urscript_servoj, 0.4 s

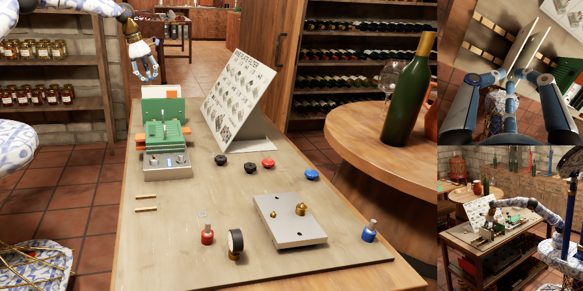R joints -53 45 -37 67 19 59 112, 610 307 155, 31 -1 -95, -2 -100 0, 17, tips 0 -17 147, 14 9 146, -14 8 146. Torso joints 482. Base. Camera 594 -962 479, 22 87 -45, 97 -23 4
servoj([-0.9227, 0.7816, -0.6406, 1.1669, 0.3287, 1.0375, 1.9542])
rq_move(224)
set_thumb([0.000, -0.017, 0.147])
set_index([0.014, 0.009, 0.146])
set_middle([-0.014, 0.008, 0.146])
set_torso([0.482])
set_base([0.000, 0.000, 0.0000])

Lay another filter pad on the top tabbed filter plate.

servoj([-0.8948, 0.7796, -0.6149, 1.1932, 0.3572, 0.9954, 1.9197])
rq_move(209)
set_thumb([0.000, -0.021, 0.147])
set_index([0.018, 0.011, 0.146])
set_middle([-0.018, 0.010, 0.146])
set_base([0.000, 0.000, -0.0001])
